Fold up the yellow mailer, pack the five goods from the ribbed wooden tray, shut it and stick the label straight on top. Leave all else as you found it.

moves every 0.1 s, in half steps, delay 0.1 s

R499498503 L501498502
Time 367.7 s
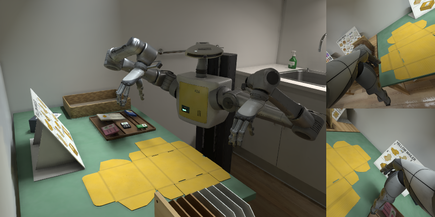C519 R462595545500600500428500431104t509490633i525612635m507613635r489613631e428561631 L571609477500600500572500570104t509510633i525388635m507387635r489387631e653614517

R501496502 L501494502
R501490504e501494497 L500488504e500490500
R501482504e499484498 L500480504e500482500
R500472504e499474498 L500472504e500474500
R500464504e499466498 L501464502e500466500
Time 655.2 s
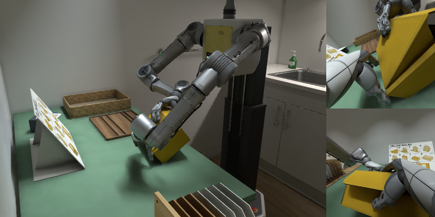C519 R502614532505568427411470466081t511502633i525597636m507602635r490605631e473586649 L480638507517595524543515411104t509510633i519390635m506388635r488387631e548546486

Rt502530498i499483499m499489499 L508494503i507497499
Rt501525499i499484500m499490500r499496501 Li509497499
Rt500515500i499489500m499492500r499497501 Li509496499
Rt500507501i499493500m499494500r498498500 Li510496499
R498508501t499504501i499494500m499495500r498499500 Lt500499500i510495499
R504500505501500497500t500503501i499495500 Li509495498
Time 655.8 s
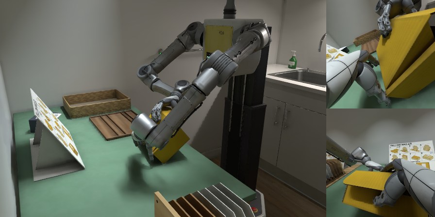C519 R502614532506568427411471466075t512508633i526597635m508602635r490606631e473586649 L480638507517595524544515411104t509511633i520390635m507388635r488387631e548546486

R509494507500500500500t500502501i499496500m499496500e497496499 L507494506i509496498
R514492507i499497500e497494497 Li508496499
R516490508t500502500m499497500
R519490510t500507500i499495500m499496500r500498501
R521492509t501513500i499492500m499494500 Li497501500
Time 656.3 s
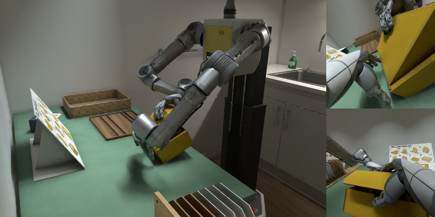C519 R506612534504568427411469466079t511505634i525598635m507602635r489607631e474586648 L481638507517595525542516411104t509510633i531385634m507388635r488387631e548546486

R521494509t500512500i499491500 Li494503501
R519496510t499506501i500493501 Li494502501
R518498508t498500501i500495501m499495500r500499500e501502497
R516498508t498499500i500496500m499496500
R514500507t499500500
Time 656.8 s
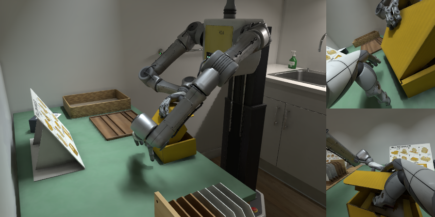C519 R512610536505568427411470466075t512508634i525597636m507602635r489607631e476588648 L481638507517595525542516411104t509510633i525387635m507388635r488387631e548546486

R508500503t499501500 Li500501500
Rt499501500i500497500m500496500
Rt499500500
R501500502t498500500i499498500m500497500
Rt499500500i500498500m500498500
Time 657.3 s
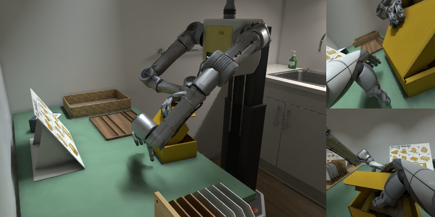C519 R513610537505568427411470466078t511505633i525597635m507602635r489607631e477589647 L481638507517595525542516411104t509510633i525388635m507388635r488387631e548546486

R490500497t500501500i500499500m500499500r500499500 L503494501
R481500495t500501500i501500500m500501500r500501500 L503488501500498500500
R477500492i500501500e484484502 L503486503
R475500493t500499500r500501500 L503488503498498501500
R475500493500500500500 L503488501
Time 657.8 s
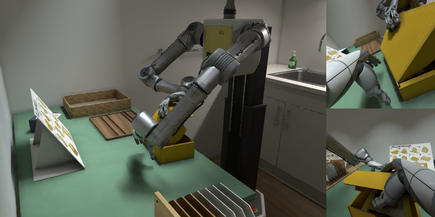C519 R510610535505568427411471466080t511505633i526598635m507604635r489608631e475588647 L481636507517595525543516411104t509510633i525388635m507388635r488387631e549544485

R478498494 L503488501500498500500
R487498499
R499496503t500501500 L501496502
R513484506
R523470510e498494490
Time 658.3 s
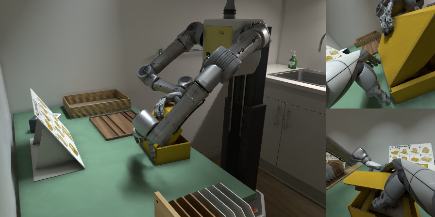C519 R506609534505568427411471466081t511504633i525599635m507604635r489608631e473586648 L481635507516595525544516411104t509510633i525388635m507388635r488387631e550542484

R527462513e497492486
R526458511499500498500r500499500e497492486
R518450508503498492500r500498500e492486486
R509442505507498484500t500498500m500499500r500497500e486476486
R496436501507500480500m500498500r500497500e480470489
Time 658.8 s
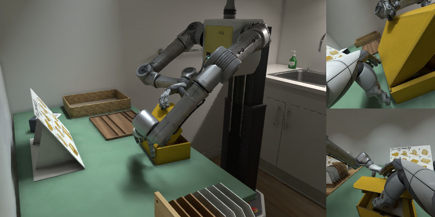C519 R512598536509569428410475465080t511505633i525598635m507604635r489607631e473584645 L482635507516595525544516411104t509510633i525388635m507388635r488387631e550542484

R486436497508500477500t500499500m500498500r500497500e477464492
R468456489507498480500m500497500r500497500e474464504
R450474483506498483500r500497500e472464516
R440486479505500485500m500497500r500497500e473466519 L501496504
R442490480504500488500r500497500e478468515
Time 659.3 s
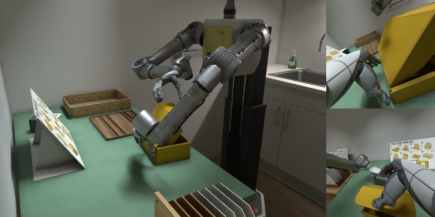C519 R504587533523571434407496463080t511503633i525598635m507600635r489602631e467575644 L481635507516595525544516411104t509510633i525388635m507388635r488387631e550542484

R463494489501500493500
hold
hold
R501498504
hold
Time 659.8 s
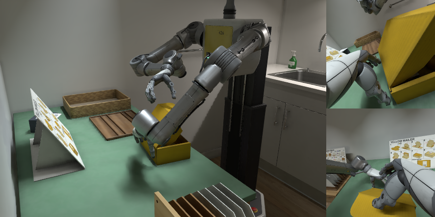C519 R498586530527571435407500463079t511503633i525598635m507598635r489599631e464571646 L482634507516595525544516411104t509510633i525388635m507388635r488387631e550542483

hold
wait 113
R503502503t500502501i500498500m500498500r500498500
R516520508501502497500
R529540512501502493500
R534548514501502493500e519534505
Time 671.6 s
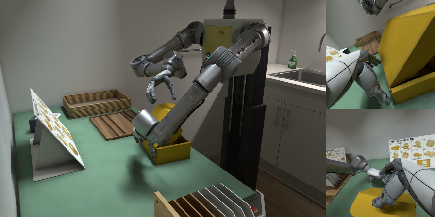C519 R499588531527571435407501463076t511505634i525597635m507597635r489598631e465573646 L481634507516595525544516411104t509510633i525388635m507388635r488387631e550542483

R531546513502500495500 L503498503500502500500
R527542513502500499500
R523538510499500503500
R522534511496500510500 L501498504
R522532511494500517500e517524506
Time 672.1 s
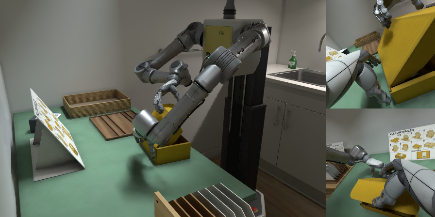C519 R507600533528571435407504464076t511505634i525596635m507597635r489598631e471582648 L482634507517595525543516411104t509510633i525388635m507388635r488387631e550542484

R519528510492500523500e517522504
R516526508489500526500e519522503 L503498503
R511528506488500529500e519522505
R506530504488500529500e517520504
R503520503492500518500t500501499e510512503
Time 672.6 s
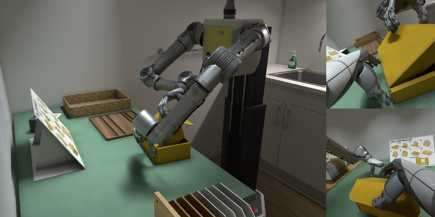C519 R510608535512570429409480465076t511504634i525596635m507597635r489598631e476589649 L482634507517595525543516411104t509510633i525388635m507388635r488387631e550542483

Rt500502499
L501496504500502500500
hold
hold
hold
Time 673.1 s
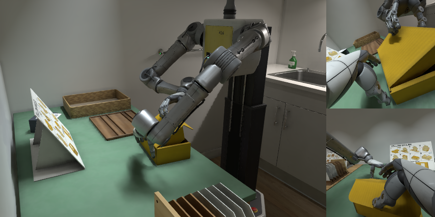C519 R511611535507568427410472466075t511505633i525596635m507597635r489598631e477591650 L482634507517595525542516411104t509510633i524388635m507388635r488387631e550542484

Rt500502501
Li501501500
Li501502500
Li501503501
Li501504501
Li501506502
hold
Li500506501
Li500505501
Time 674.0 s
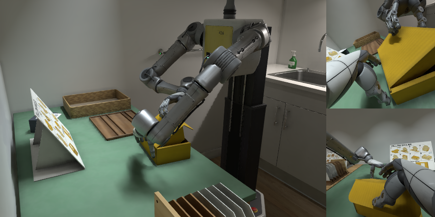C519 R510611535507568427410472466075t511505634i525596635m507597635r489598631e477591650 L482634507517595525542516411103t509510633i525393636m507388635r488387631e550542484

hold
Li501503501
Rt500501500 Li501504501
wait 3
Li501502500
Li501501500
hold
hold
Li500502501
hold
Li500501500
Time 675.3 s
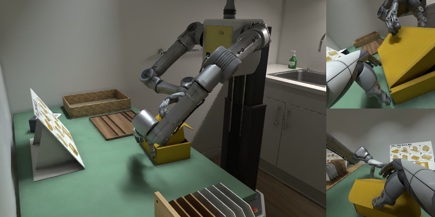C519 R510611535507568427410472466075t511505634i525596635m507597635r489598631e477591650 L482634507517595525542516411101t509510633i524397637m507388635r488387631e550542484

hold
R506506504499500503500 Li501499499
R516520507499500507500 Li501499500
R516528507496500512500 Li501501500
R499526503492500518500 Li501501501
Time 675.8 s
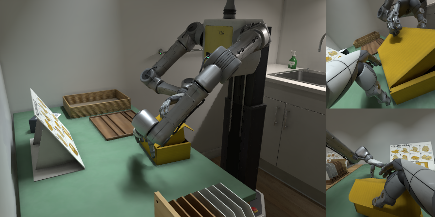C519 R512613536505568427411470466074t511506634i525596635m507597635r489598631e479592650 L482634507517595525542516411101t509510633i524397637m507388635r488387631e550542484

R488518498493500516500
R491510499497498508500 Li501500500
Re493492499 Li501499499
Li501498499
Li501498499
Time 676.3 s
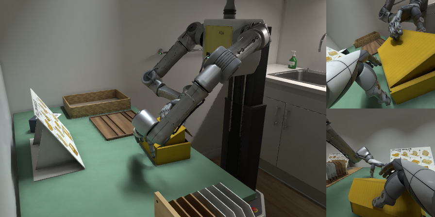C519 R511617535499565424415460467076t511505634i525596635m507597635r489598631e480594650 L482634507517595525542516411101t509510633i524397637m507388635r488387631e550542484

Li500499500
Li500501501
R501498502t500503500
Li501499500
R496496500501500497500
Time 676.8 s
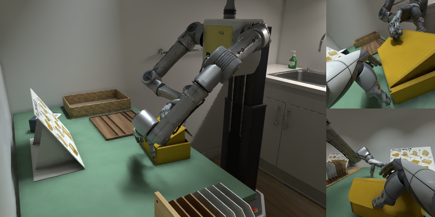C519 R511617535499565424415460467076t511505634i525596635m507597635r489598631e480594650 L482634507517595525542516411101t509510633i524397637m507388635r488387631e550542484

R483490496503502490500 Li501497499
R473488492505502485500 Li501497499
R470492490508500482500e477474501 Li501497499
R468494491507500480500e475472502 Li501497499
R468498491507500480500t501505500
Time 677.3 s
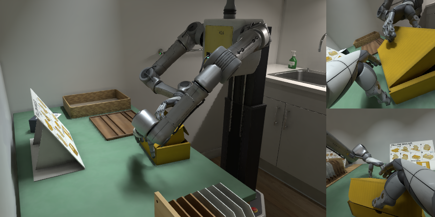C519 R505616533508568427410473465077t511503634i525596635m507597635r489598631e477590651 L482634507517595525542516411102t509510633i524395636m507388635r488387631e550542484

R474500493507500484500 Li501499500
R485498500503500492500 Li501500500
Rt501506500 Li502500500
hold
Rt501506501 Li502501500
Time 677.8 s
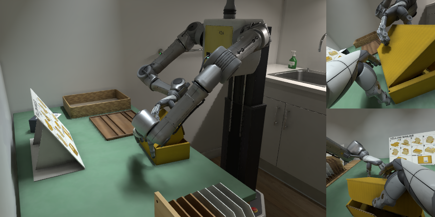C519 R501615531515570430408484464076t511504633i525596635m507597635r489598631e474587651 L482634507517595525543516411102t509510633i523395636m507388635r488387631e550542484

Li502502501
Li502503501
hold
Li503501500
hold
Rt501506500
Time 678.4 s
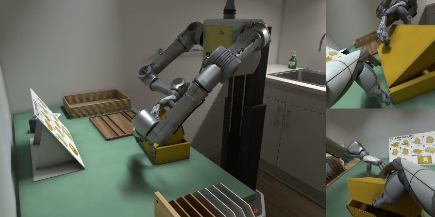C519 R501615532515570430408483464075t511505634i525596635m507597635r489598631e474587651 L482634507517595525543516411102t509510633i524396637m507388635r488387631e550542484

R501500502 Li502502501
hold
L503498503
Li503502500
R503508503498500505500t501504501 Li503501500
R511522506496500510500 Li503500500
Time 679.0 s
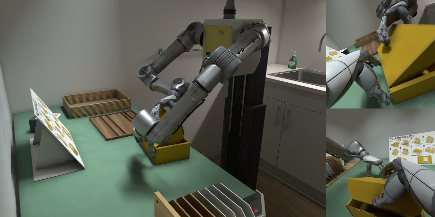C519 R501615532515570430408483464074t511506634i525596635m507597635r489598631e474587651 L482634507517595525543516411101t509510633i524396637m507388635r488387631e550542484

R516530508498500505500e514516503
R514528507502500495500e507508501
R509524507507500484500t501504500r499498501e501502504
R500520504509500475500e493494505 Li502500500
R497512503509500475500r497496501
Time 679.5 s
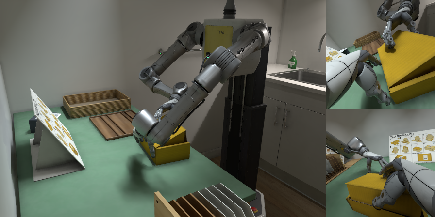C519 R504621533515570430408485464075t511505634i525596635m507597635r491600630e476590652 L482634507517595525543516411102t509510633i525396637m507388635r488387631e550542484

R497506503r497495501
R509496505503500492500
R524478512504502490500t501507500r496494501 Li502500500
R547470520504500488500r496493501e501498491
R566478525503500490500t500499500r498498500e509510490
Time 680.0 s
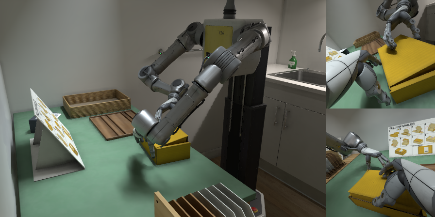C519 R506620534524571434407498464072t512508634i525596635m507597635r489597631e475589653 L482635507517595525543516411102t509510633i526395637m507388635r488387631e550542484

R562496525502500495500t499496500r500502500e519518493
R544516519502500495500r501503500 Li499500500
R526528511501500493500
R516534507502500495500r501500500
R509528507503498497500 Li500497499
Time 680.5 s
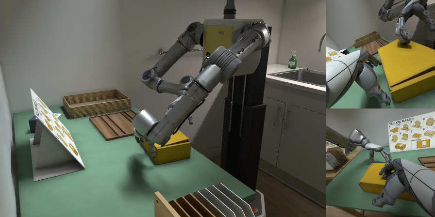C519 R519621539528570435407505464074t511506634i525596635m507597635r489598632e479593652 L482634507517595525542516411102t509510633i525395637m507388635r488387631e550542484

R504512505501500497500 Li500494498
Rr498499500 Li500493498
hold
Rr497498500 Li500498500
hold
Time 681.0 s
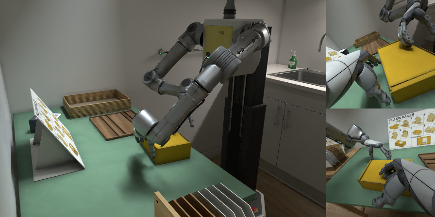C519 R520624539529571436407506464075t511506634i525596635m507597635r491599631e481595653 L482634507517595525542516411104t509510633i525388635m507388635r488387631e550542484

Rr497497500
R501486504t500503500i500495500m500496500r498496500e489488494 L497496499500498500500t501493501i500506501m500504500r500504500
R501456504t501506500i500491500m500493500r498492501e480478487 L491492495500496500500t502490501i500510501m500507500r500507500
R478438509503502503500t501509500i500489500m500491500r500491500 L492484490498496501500t502489501i500511500m500510500r500509500
R441442520510508509500t502510500i500489500m500490500r500490500 L500474483497494499500t501495500i500509499m500510500r500510500
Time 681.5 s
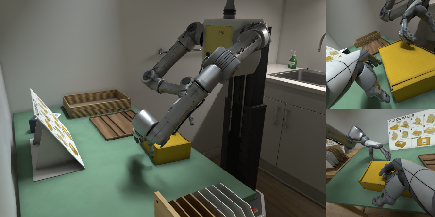C519 R520620540530571436407507464067t512508634i525591635m507593635r488594631e479593652 L481634507517595526543516411094t510503634i525394636m507392635r489391631e549542484

R409456530514514514500t502510500i500490500m500489500r500490500e454448514 L507468480497494499500t501495500i500503500m500505500r500505500
R392470537516516517500t502510500i500496500m500495500r500490500e452442526 L511468480498494501500t500499500m500501500r500505500
R385476540516518519500t500503500i500496500m500495500r500495500e454442531 L512468482500494500500t500491500i500505500m500502500
R381478542516518519500t500502500m500496500r500497500e459444532 L512466482499494498500t500499500i500501500m500502500r500501500
R380480540519518520500t500502500i499499500m500499500e463446530 L512466482497494499500t500497500i500501500m500502500r500501500
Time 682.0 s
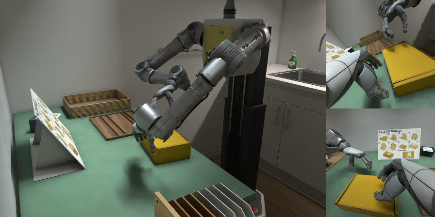C519 R495610547512581443403498476041t514523634i525579635m507580635r489579631e468580656 L482626501515596525548515414077t511494634i525403636m507401635r489402631e553536480

R382480539518518519500t501517497i499492499m500496499e469446525 L516466487496492500500t500503500i500499500m500502500
R382480539518518519500t500502500i500499500m500499500e473448524 L523466493491492499500m500501500
R382480539517518521500t500507499i500496500m500497500e476452521 L528466500488492498500
R383482541517518521500t499493501i500504500m500501500e479454517 L531466507487490499500
R383482541519520520500i500503500m500501500e482458514 L533470513485490500500
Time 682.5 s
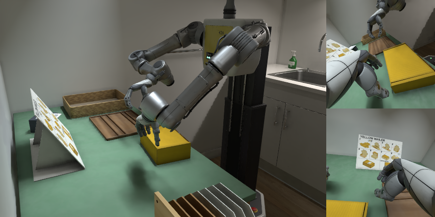C519 R461605558489589457402483491029t515530633i525574635m507576635r489578631e459565664 L487618497515597520555509417075t511494634i525404636m507403635r489402631e561524475

R382480539516520519500e484458509 L534472514484492498500
R381482537516518519500e487462505 L535472516484492498500
R380482540519518520500e489466500 L533472517484490498500
R382482539519518520500e490470496 L533472517484490498500e524458497
R384482538516518519500e492476490 L535472516484492498500e527466498
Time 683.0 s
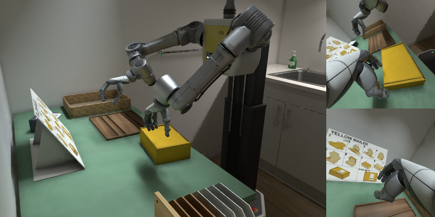C519 R426601569466591476406466504035t514525634i525577635m507576635r489578631e455554667 L496611500515599506562495422075t511495634i525404636m507403635r489402631e570508472

R383482536516518519500e494480485 L534472514484492498500e523466499
R381484537517518521500e495482478 L534472514484492498500e517462504
R381484537517518521500e497486471 L533472517484492498500e514458507
R383484536517516521500e498492464 L533472517484492498500e508458510
R381482537517516521500e500496457 L532472515484490498500e505454513
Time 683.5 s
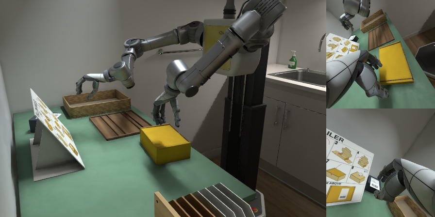C519 R392596579448586499415449512035t514525634i525577635m507576635r489578631e453548664 L505604503516598491569483429075t511495634i525404636m507403635r489402631e578497473

R411488530513514516500e501502461 L527478513488492498500e500468511
R460492514
L505496502497500499500
hold
hold
